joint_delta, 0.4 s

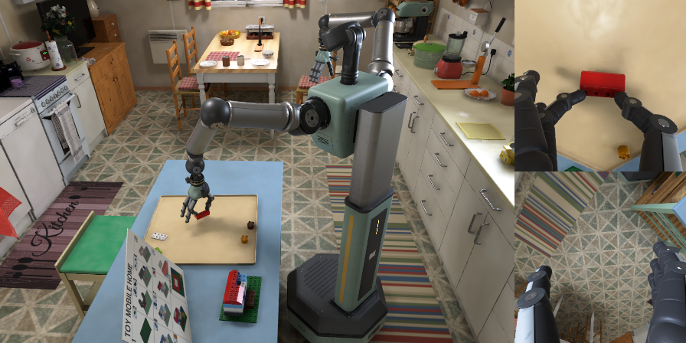R joints -28 138 29 95 -75 40 35, 528 -391 395, 0 0 -100, 0 100 0, 126, tips 0 -75 145, 23 74 147, 0 74 147, -23 74 147. L joints -26 114 -21 107 -37 8 -162, 359 566 77, 1 0 -100, -8 -100 0, 37, tips 0 28 145, 23 -81 144, 0 -27 146, -23 -81 144. Torso joints 785. Base. Camera -769 1164 1112, 64 -52 -56, -65 -76 -3

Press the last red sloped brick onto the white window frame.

R499501500499500500500500 L675522312557513500740485t500490497i500503502m500516495r500503501 B500500500
